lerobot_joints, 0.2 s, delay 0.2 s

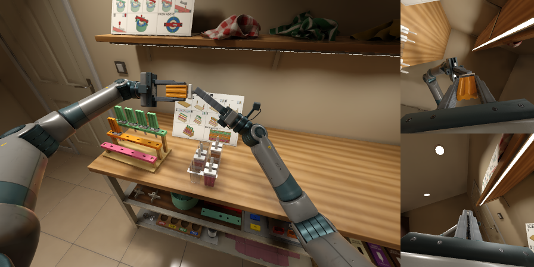R joints 46 6 -37 94 -61 25 -36, 665 164 1273, 22 86 47, 88 3 -47, 5. L joints 74 55 -64 79 -12 68 37, 662 227 1267, 1 -100 6, 46 6 88, 46. Torso joints 752. Base. Head 14 37. Camera 141 24 1491, 77 20 -60, 25 -97 0
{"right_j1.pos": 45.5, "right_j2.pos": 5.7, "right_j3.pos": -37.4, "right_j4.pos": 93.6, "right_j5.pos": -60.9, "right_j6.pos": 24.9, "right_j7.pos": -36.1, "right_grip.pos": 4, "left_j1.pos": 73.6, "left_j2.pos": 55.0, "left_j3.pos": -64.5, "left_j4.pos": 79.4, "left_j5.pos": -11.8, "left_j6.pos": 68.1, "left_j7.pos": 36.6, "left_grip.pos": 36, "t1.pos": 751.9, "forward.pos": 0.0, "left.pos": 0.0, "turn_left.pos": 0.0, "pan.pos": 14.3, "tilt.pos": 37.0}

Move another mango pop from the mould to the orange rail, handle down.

{"right_j1.pos": 45.6, "right_j2.pos": 5.7, "right_j3.pos": -37.6, "right_j4.pos": 93.7, "right_j5.pos": -61.0, "right_j6.pos": 24.7, "right_j7.pos": -36.0, "right_grip.pos": 20, "left_j1.pos": 73.6, "left_j2.pos": 55.1, "left_j3.pos": -64.5, "left_j4.pos": 79.4, "left_j5.pos": -11.7, "left_j6.pos": 68.1, "left_j7.pos": 36.7, "left_grip.pos": 33, "t1.pos": 752.0, "forward.pos": 0.0, "left.pos": -0.1, "turn_left.pos": 0.0, "pan.pos": 14.3, "tilt.pos": 37.1}
